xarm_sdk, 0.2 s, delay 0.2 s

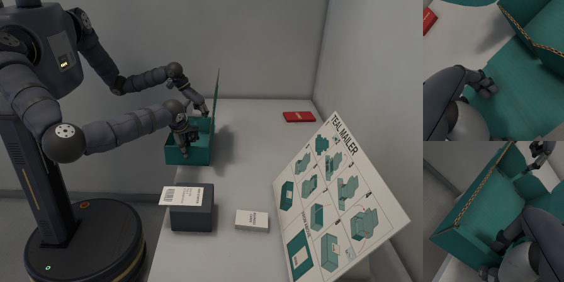R 528 -100 797, 17 -6 -98, 3 100 -6, 4, tips 14 24 123, 20 43 123, 6 43 123, -10 43 56, -22 42 51. L 521 225 772, -11 2 -99, -98 19 11, 66, tips 15 -7 124, 23 -89 126, 6 -87 125, -10 -40 66, -21 -39 60. Base. Camera 663 -1010 1380, -4 86 -51, 100 4 -1
right.set_servo_cartesian([528.3, -100.2, 797.0, -176.5, 10.1, 179.1])
right.set_gripper_position(37)
right.move_thumb(14.5, 23.8, 123.5)
right.move_index(20.3, 43.1, 123.0)
right.move_middle(6.1, 42.7, 123.2)
right.move_ring(-10.4, 42.8, 56.2)
right.move_little(-22.0, 41.5, 50.8)
left.set_servo_cartesian([521.1, 225.3, 772.1, 173.6, -0.2, -101.1])
left.set_gripper_position(588)
left.move_thumb(15.4, -6.8, 124.5)
left.move_index(23.4, -89.2, 125.8)
left.move_middle(5.9, -87.2, 125.4)
left.move_ring(-9.7, -40.1, 66.3)
left.move_little(-21.4, -38.6, 59.7)
base.move(0.0, 0.0, 0.0)

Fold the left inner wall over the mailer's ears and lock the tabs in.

right.set_servo_cartesian([529.0, -99.4, 796.9, -176.5, 10.1, 179.1])
right.set_gripper_position(0)
right.move_thumb(12.5, 46.8, 116.5)
right.move_index(21.0, 38.8, 120.9)
right.move_middle(4.1, 32.9, 116.3)
right.move_ring(-10.6, 43.1, 56.1)
right.move_little(-21.3, 40.7, 51.3)
left.set_servo_cartesian([505.9, 226.2, 767.1, 171.8, -0.1, -99.6])
left.set_gripper_position(563)
left.move_thumb(15.5, -7.2, 124.2)
left.move_index(24.4, -83.9, 125.6)
left.move_middle(6.1, -86.8, 125.9)
left.move_ring(-9.8, -40.1, 66.3)
left.move_little(-21.2, -38.6, 59.8)
base.move(-0.1, 0.0, 0.0)
